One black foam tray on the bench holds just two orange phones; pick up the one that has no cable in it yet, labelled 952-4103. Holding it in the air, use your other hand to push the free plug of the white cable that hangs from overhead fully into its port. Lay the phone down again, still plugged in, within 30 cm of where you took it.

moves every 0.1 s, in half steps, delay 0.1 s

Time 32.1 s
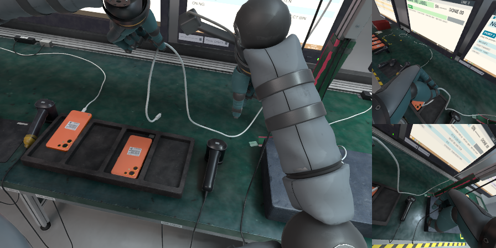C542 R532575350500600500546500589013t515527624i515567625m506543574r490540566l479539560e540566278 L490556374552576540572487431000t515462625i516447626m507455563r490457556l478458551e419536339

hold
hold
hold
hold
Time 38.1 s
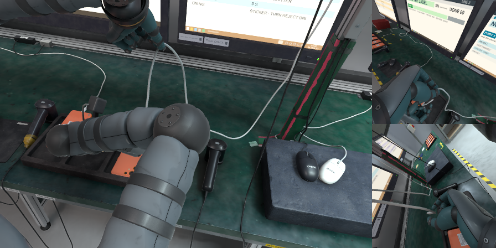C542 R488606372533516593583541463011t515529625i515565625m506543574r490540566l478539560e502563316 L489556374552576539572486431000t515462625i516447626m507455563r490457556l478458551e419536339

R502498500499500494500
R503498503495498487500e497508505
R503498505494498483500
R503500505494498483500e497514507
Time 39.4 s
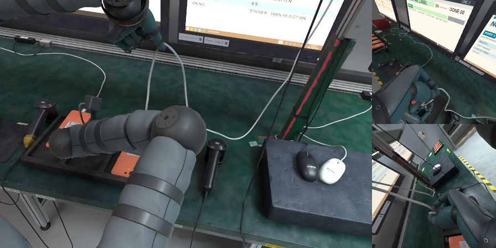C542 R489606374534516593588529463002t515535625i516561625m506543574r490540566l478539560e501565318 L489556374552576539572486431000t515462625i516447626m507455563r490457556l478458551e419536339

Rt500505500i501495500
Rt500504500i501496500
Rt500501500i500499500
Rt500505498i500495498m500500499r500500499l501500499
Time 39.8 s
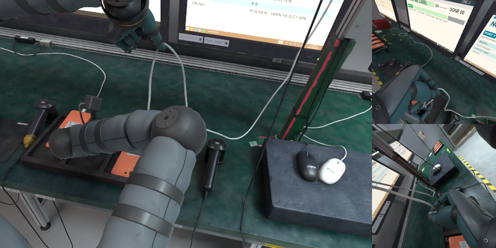C542 R489606374534516593588529463000t515538625i516557626m506543574r490540566l478539560e502565318 L489556374552576539572486431000t515462625i516447626m507455563r490457556l478458551e419536339

Rt500509496i501491496m500500497r500500497l501500497
Rt501510496i502490496
Rm500500497r500500497l501500497
Rm500500497r500500497l501501497
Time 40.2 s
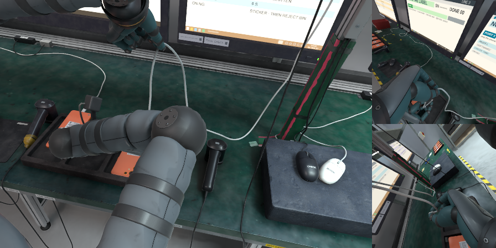C542 R489606374534516593588529463000t515539624i516556625m506544572r490540563l479539557e502565318 L489556374552576539572486431000t515462625i516447626m507455563r490457556l478458551e419536339

Ri501491497m500500497r500500497
Rm500500497r500500497l500500498
Rm500500497r500500497l500500498
hold
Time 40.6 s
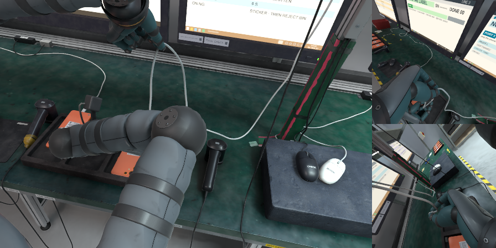C542 R489606374534516593588529463000t515540624i516556625m506544567r490540559l479540554e501565318 L489556374552576539572486431000t515462625i516447626m507455563r490457556l478458551e419536339

Rm500500497r500501498l500501498
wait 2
Rm500501498r499501499l500501499 L506506490502504500500
L515516484503510497500
L525528474503516497500
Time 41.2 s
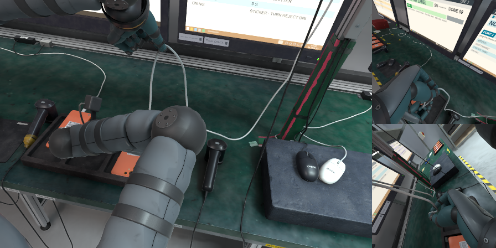C542 R489606374534516593588529463000t515540624i516556625m506545564r490541557l478541551e501565318 L491557373553575539570487430000t515462625i516447626m507455563r490457556l478458551e419536339

Rr500501499 L532536468505520495500
L535540465507522494500
L535538465505522495500
L528528471503518495500
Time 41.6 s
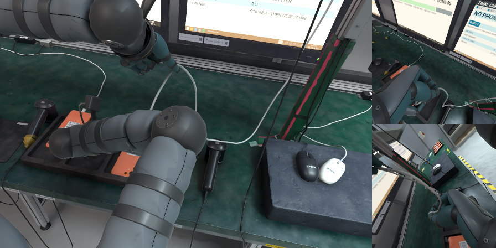C542 R489606374534516593588529463000t515540624i516556625m506545563r490542556l478542551e501565318 L498565366562572533558488419000t515462625i516447626m507455563r490457556l478458551e419538342

L518520480502514498500e501504504
L508510490
hold
hold
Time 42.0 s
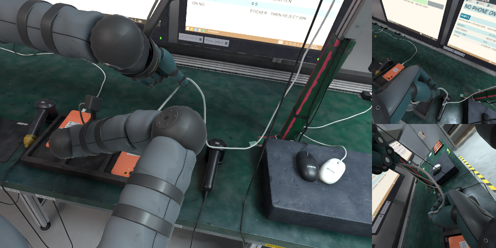C542 R489606374534516593588529463000t515540624i516556625m506545563r490542556l478542551e501565318 L502569363565570529551488415000t515462625i516447626m507455563r490457556l478458551e420539343

hold
L498498498502500500500t501486495i502513496
Lt500497499i501498501m500503509r500502503l500500501
Lt500520502i501474503m498496536r500506523l503507508
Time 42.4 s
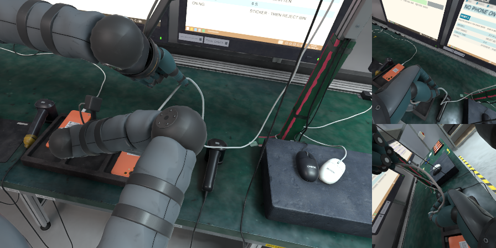C542 R489606374534516593588529463000t515540624i516556625m506545563r490542556l478542551e502565318 L502569363565570529551488415000t515462625i516447626m507455563r490457556l478458551e420539343

Lt500535502i501454500m497466557r498485556l503503535
Lt501540499i501455497m502441549r494446561l498476554
Lt500531496i502472496m501451525r497437539l490435541
L499500496t500519496i502489497m499469504r500456510l492441517
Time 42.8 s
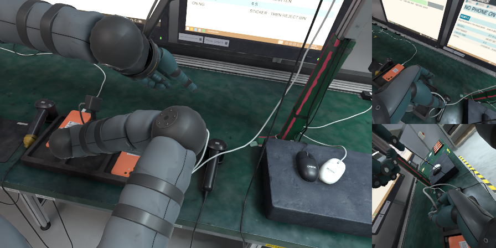C542 R489606374534516593588529463000t516540624i516556625m506545563r490542556l478542551e502565318 L502569363565570529551488415074t516498627i518402627m506415625r487428621l477451601e420539343

Li502495498m498486499r502482499l496461495
Lr501489498l500488495
Ll500494497
Ll500497498
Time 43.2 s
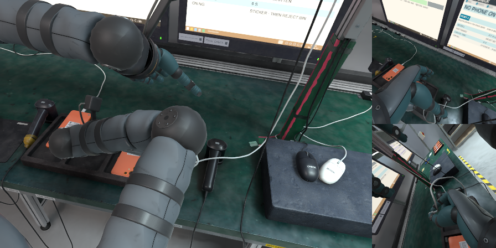C542 R489606374534516593588529463000t516540624i516556625m506545563r490542556l478542551e502565318 L502569362565570529551488415096t515512623i521395624m504394625r488395622l472398604e420539343

Ll500498499
hold
hold
hold
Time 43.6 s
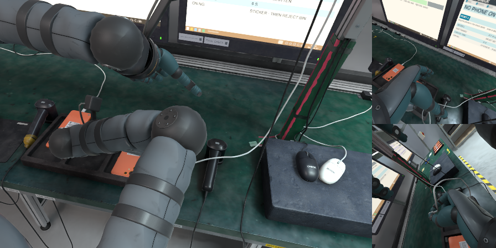C542 R489606374534516593588529463000t516540624i516556625m506545563r490542556l478542551e501565318 L502569362565570529551488415096t515512623i521395624m504394625r488393622l472396602e420539343

R500498498 L498498498
R500488498e502490500 L498490498e500494502
R500474498e500476500 L500474498e500478502
R500462498e500464500 L500460498e502466502
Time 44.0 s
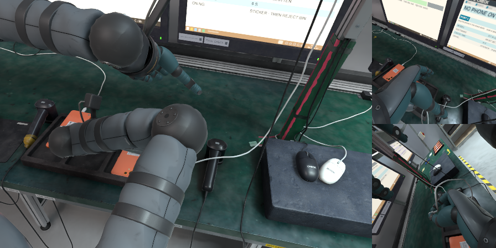C542 R489604374534516593588529463000t516540624i516556625m506545563r490542556l478542551e502564317 L502567363565570529551488415096t515512623i521395624m504394625r488393622l472396602e420539343

R499452496e502456498 L499452496e502460500
R499448496e502456498 L499450496e502460500
R500454498e502460500 L500454498e500462502
R500462498e500464502 L498460498e501464504
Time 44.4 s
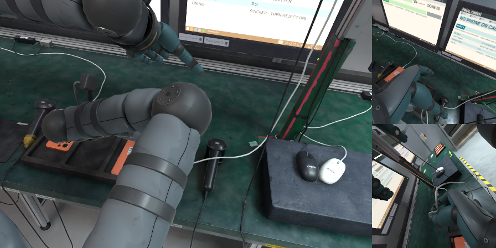C542 R489593373534516593588529463000t516540624i516556625m506545563r490542556l478542551e502554317 L502557362565570529551488415096t515512623i521395624m504394625r488393622l472396602e420530342

R500462498e500462502 L498462498e501464504
R498460498e500460500 L500460498e500462502
R498460498e500462500 L500460498e500462502
R500460498e500464502 L500460498e500462502
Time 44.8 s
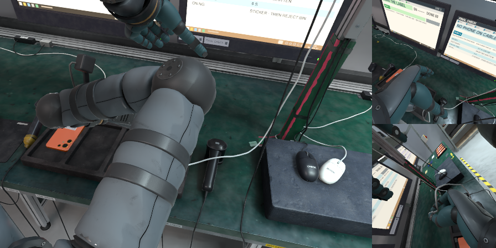C542 R489586374534516593588529463000t516540624i516556625m506545563r490542556l478542551e502545317 L502549363565570529551488415096t515512623i521395624m504394625r488393622l472396602e420521342

R500464498e500464502 L500464498e501462504
R500474498e499470504 L498474498e501468506
R498488498 Le501484504
hold
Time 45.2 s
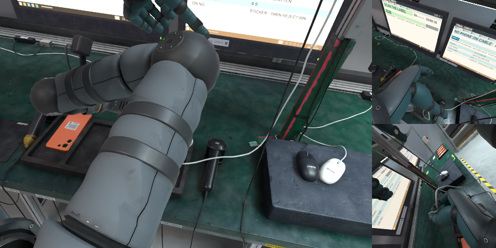C542 R489578374534516593588529463000t516540624i516556625m506545563r490542556l478542551e502537317 L502541363565570529551488415096t515512623i521395624m504394625r488393622l472396602e420512343

L499498496
hold
hold
hold
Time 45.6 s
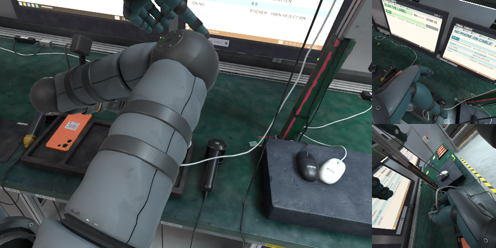C542 R489578374534516593588529463000t516540624i516556625m506545563r490542556l478542551e501537318 L502541363565570529551488415096t515512623i521395624m504394625r488393622l472396602e420512343

hold
R505492493498492502500 L485508506497500505500
R512484489497484505500e529468475 L468516513494502512500
R519476483496476509500e543450455 L450526522492502520500
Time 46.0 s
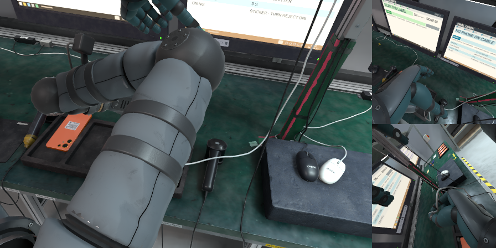C542 R489577373531516594589529465000t516540624i516556625m506545563r490542556l478542551e503536317 L501542363564571528551488415096t515512623i521395624m504394625r488393622l472396602e419512343

R522470481494472512500e562454441 L436536527490504527500
R524468478492468512500e576466427 L431540528488504529500
R524468480492466512500 L429540531488504529500
R524470480494468512500e583496413 L429540533490504529500
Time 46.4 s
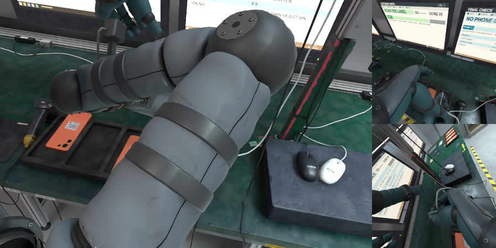C542 R494571369506523597592537486000t516540624i516556625m506545563r490542556l478542551e516526304 L485551370549585520550491414096t515512623i521395624m504394625r488393622l472396602e411514349

R524470480495468513500e579510406 L428540533491504531500
R524468480495468513500 L427540531489504531500
R524468480492468512500 L427540531488502529500
R523468483492466512500 L429542531490502529500e472514513
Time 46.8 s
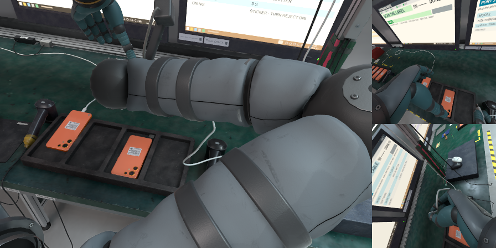C542 R499565365480526594589546506000t516540624i516556625m506545563r490542556l478542551e533527283 L469561377528595511549496413096t515512623i521395624m504394625r488393622l472396602e402518354

R523470483494466512500t501508498i502490497r500501499 L433542530490502529500e476502503
R523472483496468509500 L445544527491498525500e486504503
R519474483496468509500 L458548522494494520500e500514508
R513474487497466507500 L473554516495488513500e513520513
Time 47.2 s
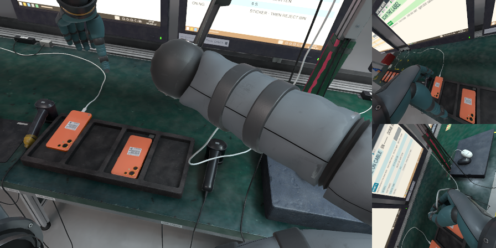C542 R503558361455528585580554526000t516539624i517556625m506545563r490543556l478542551e541533262 L455571383509600504550499413096t515512623i521395624m504394625r488393622l472396602e396520355

R509476488499466504500 L487558513498482509500
R505480487502468502500 L502562508503476503500
R499484488504468499500 L513566501504474499500
R490488490509470494500 L518566498505472497500
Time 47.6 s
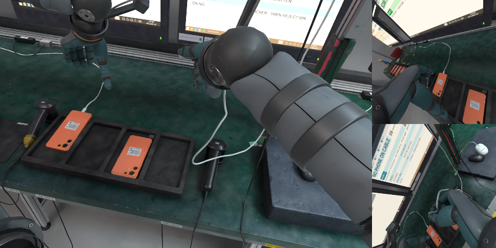C542 R504553358434525571570556545000t516539624i517556625m506545563r490543556l478542551e543539253 L453585386503600504562501422096t515512623i521395624m504394625r488393622l472396602e400524358

R480494492512472489500 L522566497505470495500
R474498494513472487500 L524566499505468493500e557536506
R474498494515472486500 L524568499507468494500e556542504
R480500494512480489500 L524568499507470494500e550552505
